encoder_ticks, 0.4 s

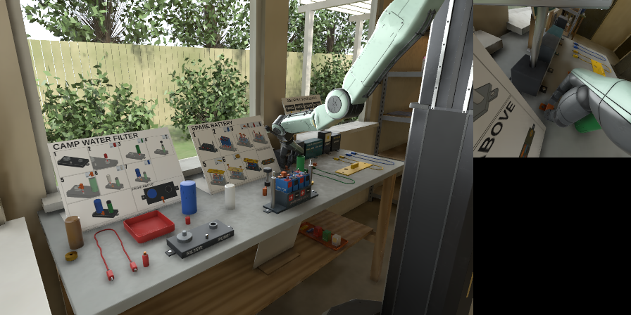R joints 80 28 48 -36 -65 104, 81 -635 25, 12 -22 -97, -97 -22 -7, 2, tips 19 40 148, 21 70 150, 8 52 86, -13 49 75. Torso joints 757. Base. Camera 813 566 481, -35 -89 -28, -93 36 -1
2963,2368,2590,1636,1303,3237,2,19,40,148,21,70,150,8,52,86,-13,49,75,757,0,0,2048

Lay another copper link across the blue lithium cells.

2963,2351,2665,1651,1257,3200,0,21,46,147,22,64,149,8,52,80,-13,50,70,757,0,0,2048
